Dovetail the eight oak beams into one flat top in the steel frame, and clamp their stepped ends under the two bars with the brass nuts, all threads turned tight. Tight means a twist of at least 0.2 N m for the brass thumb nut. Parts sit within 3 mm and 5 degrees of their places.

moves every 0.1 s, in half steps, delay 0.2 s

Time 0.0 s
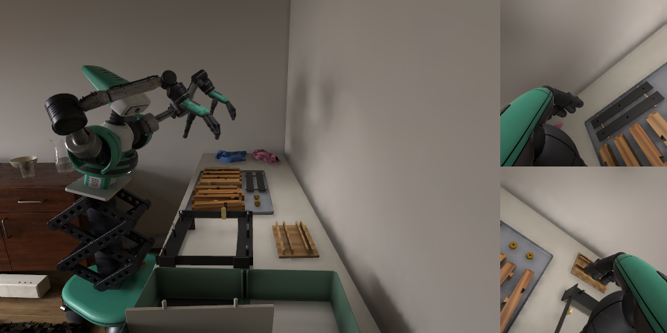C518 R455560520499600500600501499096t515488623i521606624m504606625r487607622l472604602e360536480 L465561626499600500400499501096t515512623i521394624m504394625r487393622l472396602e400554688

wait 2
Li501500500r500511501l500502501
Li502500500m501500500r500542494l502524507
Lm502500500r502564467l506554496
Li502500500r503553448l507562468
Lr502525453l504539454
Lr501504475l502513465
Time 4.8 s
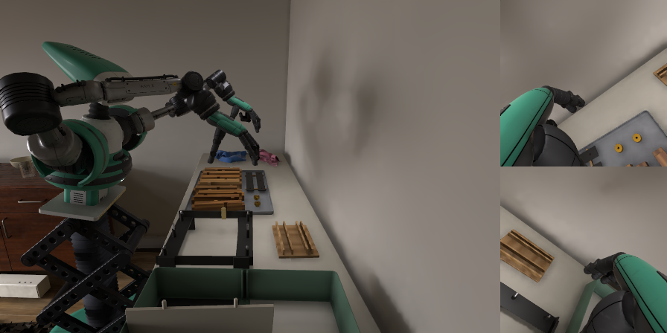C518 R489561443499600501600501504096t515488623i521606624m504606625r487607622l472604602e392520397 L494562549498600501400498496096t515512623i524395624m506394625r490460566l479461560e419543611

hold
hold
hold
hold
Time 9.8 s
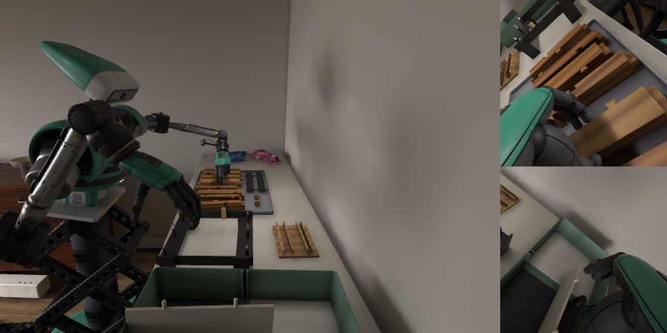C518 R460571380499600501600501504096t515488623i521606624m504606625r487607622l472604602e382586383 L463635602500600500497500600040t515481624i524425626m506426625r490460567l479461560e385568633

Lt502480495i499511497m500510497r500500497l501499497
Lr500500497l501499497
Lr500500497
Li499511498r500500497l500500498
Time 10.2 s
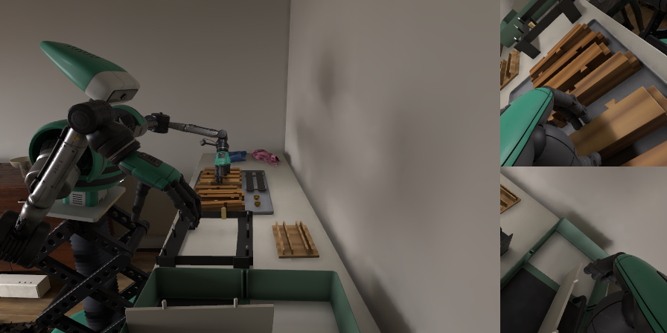C518 R460571380499600501600501504096t515488623i521606624m504606625r487607622l472604602e382586383 L463635602500600500497500600037t515479624i524427625m506427625r490460562l479460556e385568633

hold
L500494500r500499497l500500498
L500472500
L500444496e494484503
L501414484r500499498l500499499e492474505
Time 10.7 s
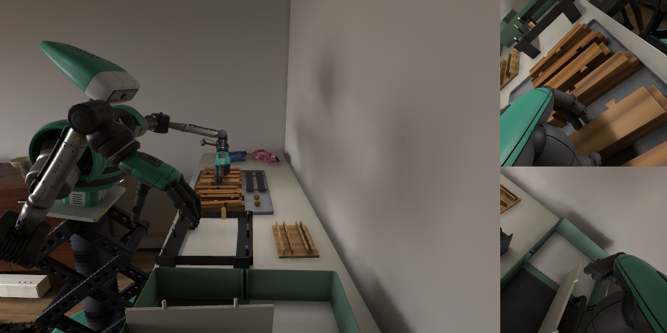C518 R460571380499600501600501504096t515488623i521606624m504606625r487607622l472604602e382586383 L463634602500600500497500600037t515479624i524427625m506427625r490459558l479460553e385568633

L499396468e496478502
L501396442
L505406419r499499499l500499499
L506426401
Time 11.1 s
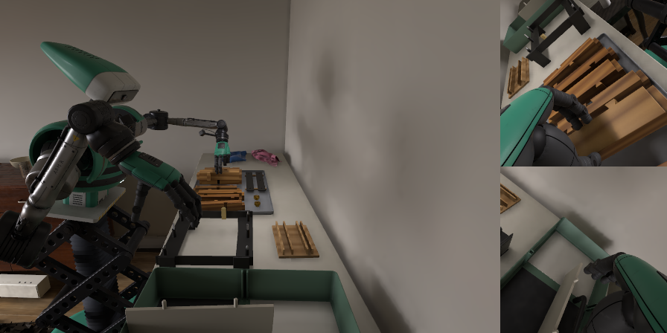C518 R460571380499600501600501504096t515488623i521606624m504606625r487607622l472604602e383587383 L463619599500600500497500600037t515479624i524427625m506427625r490458557l478459552e384564633

L507446391
L506470383498502500500
L507486377
L507494375e558498477
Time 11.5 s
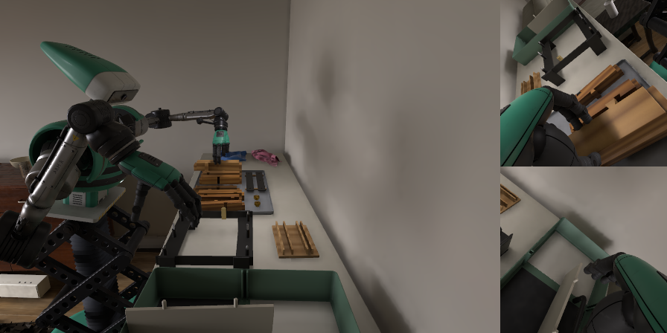C518 R460571380499600501600501504096t515488623i521606624m504606625r487607622l472604602e383586383 L464603580500600501497499600037t515479624i524428625m506427625r490458556l478458551e389563632

L507498375e564494470
L507498375500502500500e569496464
L507498375e574496455
L507498375
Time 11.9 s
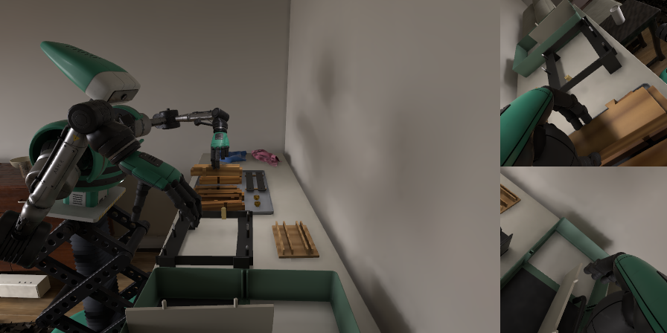C518 R460571380499600501600501504096t515488623i521606624m504606625r487607622l472604602e383586383 L465601553500600500498500600037t515479624i524428625m506427625r490458556l478458551e401563627

L507498375
L507502375
L507506375498502498500e568494428
L508514379e563494420
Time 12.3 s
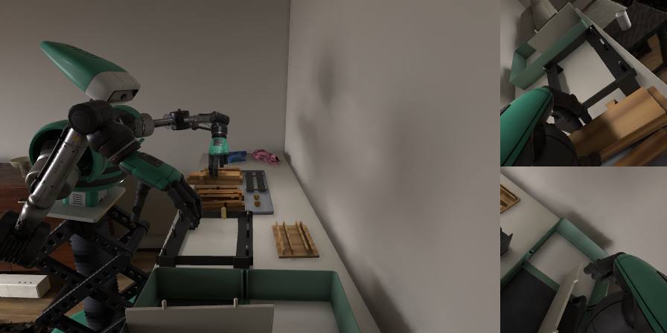C518 R460571380499600501600501504096t515488623i521606624m504606625r487607622l472604602e383586383 L466601527499600501499499600037t515479624i524428625m506427625r490458556l478458551e417562615

L508522387e554500423
L506524407
L504522431
L505510463
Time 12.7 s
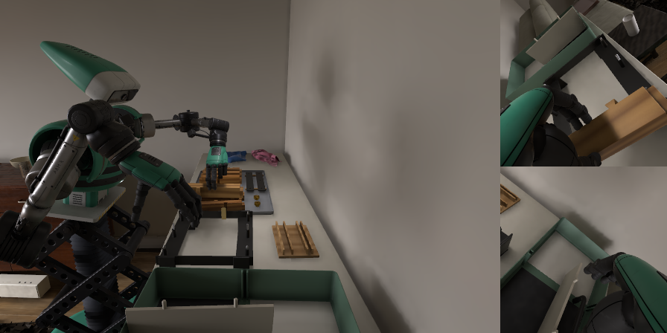C518 R460571380499600501600501504096t515488623i521606624m504606625r487607622l472604602e383586383 L467604501499600500500500600037t515479624i524427625m506427625r490458556l478458551e430561599

hold
hold
hold
L500500500
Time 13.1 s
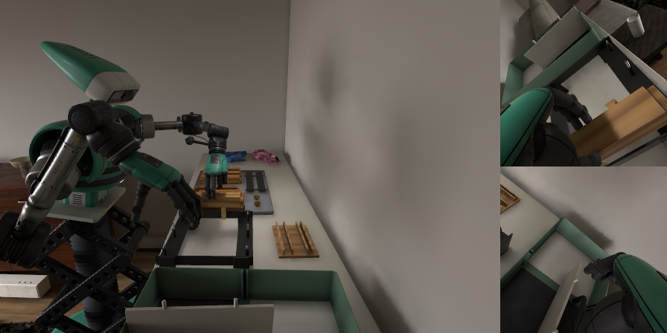C518 R460571380499600501600501504096t515488623i521606624m504606625r487607622l472604602e383586383 L468607492500600500500500600037t515479624i524428625m506427625r490458556l478458551e434563591

L500504498500500498500
L502506498
L504508498502498498500
L504508498502498498500
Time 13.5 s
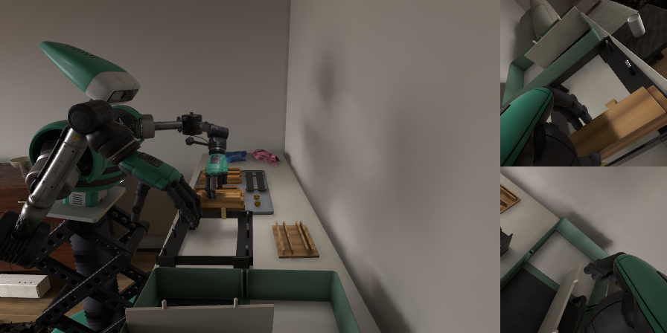C518 R460571380499600501600501504096t515488623i521606624m504606625r487607622l472604602e383586383 L468608492500600500500500600037t515479624i524428625m506427625r490458556l478458551e434563592

L502508496
L502508496500498496500
L502508496
L502508498
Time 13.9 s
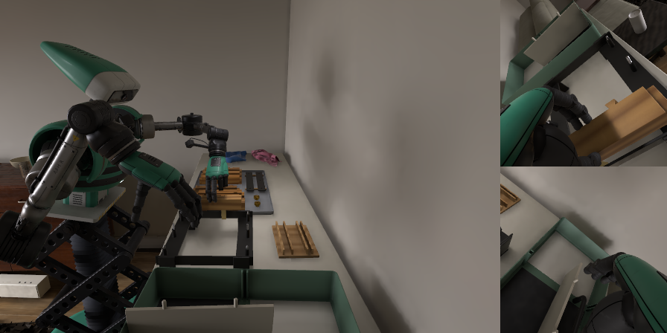C518 R460571380499600501600501504096t515488623i521606624m504606625r487607622l472604602e383586383 L468610491502600501499499600037t515479624i524428625m506427625r490458556l478458551e435564591

L500510500
L500510502
L500508502
L500510500
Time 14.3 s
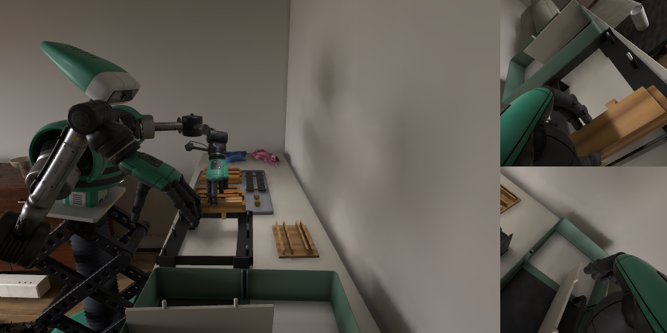C518 R460571380499600501600501504096t515488623i521606624m504606625r487607622l472604602e383586383 L469612490503600500498500600037t515479624i524427625m506427625r490458556l478458551e435564591

L500510500
L500508500
L500508502
L498508502
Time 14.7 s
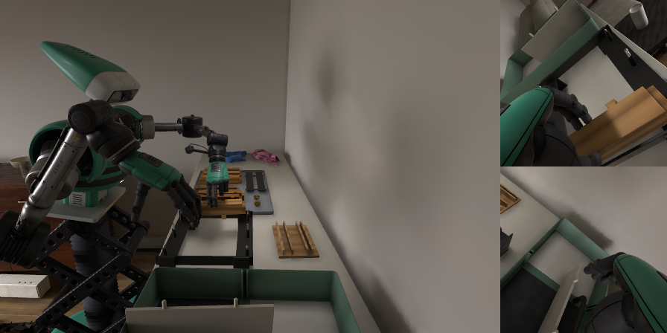C518 R460571380499600501600501504096t515488623i521606624m504606625r487607622l472604602e383586383 L469615491503600501498500600037t516479624i524427625m506427625r490458556l478458551e434566591

L500510502500502502500
L500510500e502500496
L500510500500500502500e502498496
L502512500
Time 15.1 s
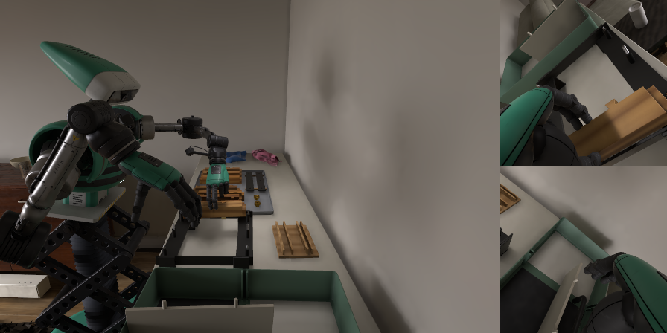C518 R460571380499600501600501504096t515488623i521606624m504606625r487607622l472604602e383586383 L469617491503600500499500600037t516479624i524427625m506427625r490458556l478458551e434567591

L502516502500500502500
L502498500500500500500
hold
hold
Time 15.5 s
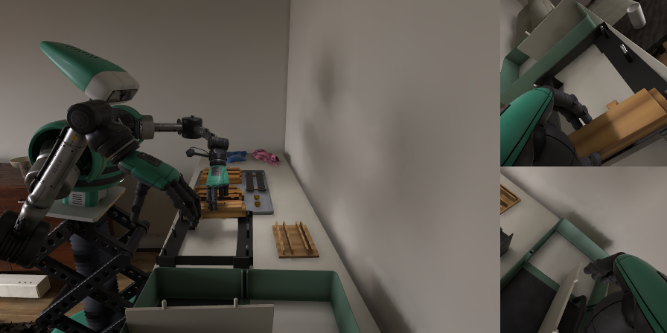C518 R459571380499600501600501504096t515488623i521606624m504606625r487607622l472604602e383586383 L469618491502600500499500600036t515479624i524428625m506428624r490458556l478458551e435566590

hold
hold
hold
L500484500
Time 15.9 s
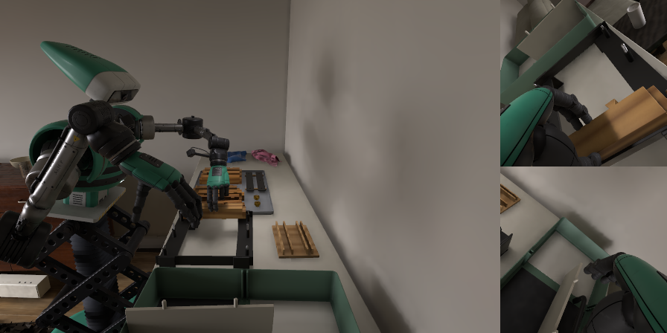C518 R460571380499600501600501504096t515488623i521606624m504606625r487607622l472604602e383586383 L469618491502600501499499600037t515479624i524428625m506427625r490458556l478458551e435567590

L500472500
L498466500
L498468500
L498478500
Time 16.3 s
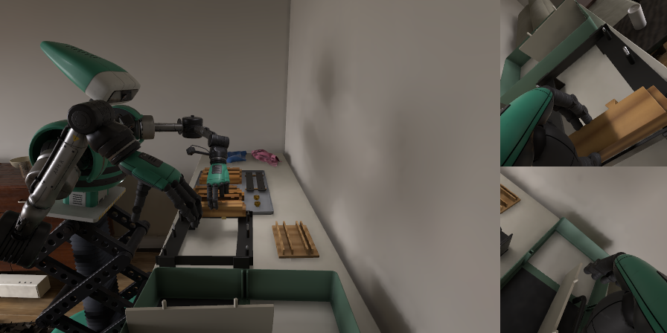C518 R460571380499600501600501504096t515488623i521606624m504606625r487607622l472604602e383586383 L469615491502600501499499600037t515479624i524428625m506427625r490458556l478458551e435566590

hold
hold
hold
hold
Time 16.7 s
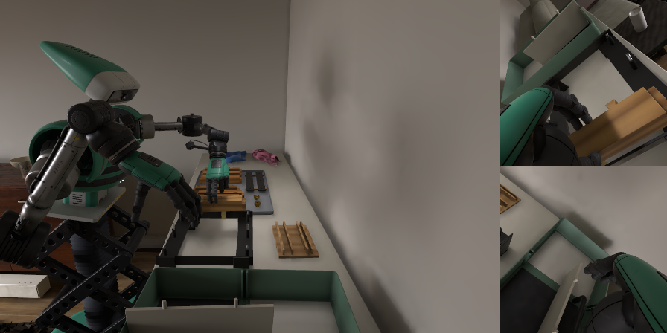C518 R460571380499600501600501504096t515488623i521606624m504606625r487607622l472604602e383586383 L469611491502600501499499600037t515479624i524428625m506427625r490458556l478458551e435564591

L498498498496498500500
L496500498
L498504500
L498508500498500498500
L500510500
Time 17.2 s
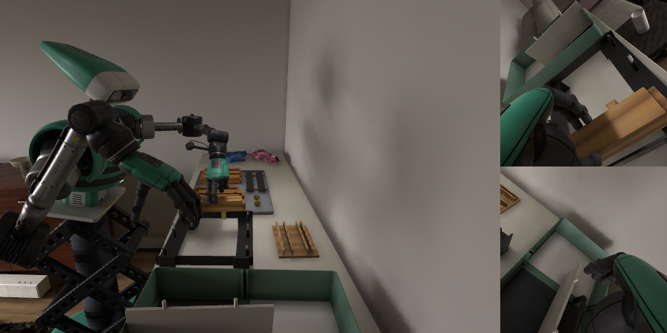C518 R460571380499600501600501504096t515488623i521606624m504606625r487607622l472604602e383586383 L469611490502600499498501600037t515479624i524428625m506427625r490458556l478458551e434565591

L500510500500500500500
L502510500
L500510500
L500508500
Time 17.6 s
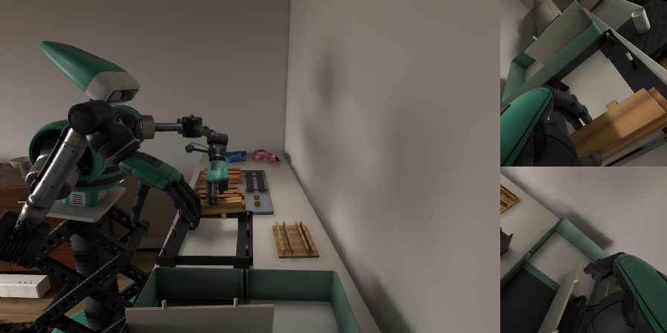C518 R460571380499600501600501504096t515488623i521606624m504606625r487607622l472604602e383586383 L469614490502600498498502600037t516480624i524428625m506428625r490458556l478458551e434566592

L498508502
L500510502
L500510500500502502500
L500510500e502500496
